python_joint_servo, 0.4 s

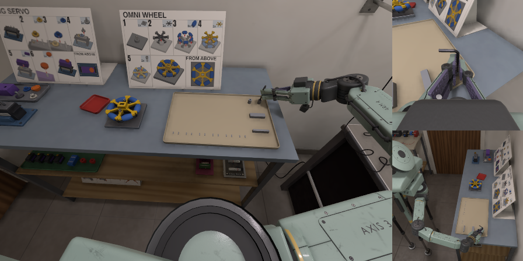R joints 73 99 -103 78 -13 65 90, 799 -141 65, 31 84 -45, 94 -34 2, 4. Torso joints 607. Base. Camera 230 16 489, 60 13 -79, 21 -98 0
arm.servo_j([1.267, 1.726, -1.793, 1.355, -0.231, 1.127, 1.564])
arm.gripper.move(0.004)
torso.move(0.607)
base.move(0.000, 0.000, 0.000)

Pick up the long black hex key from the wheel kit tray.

arm.gripper.move(0.016)
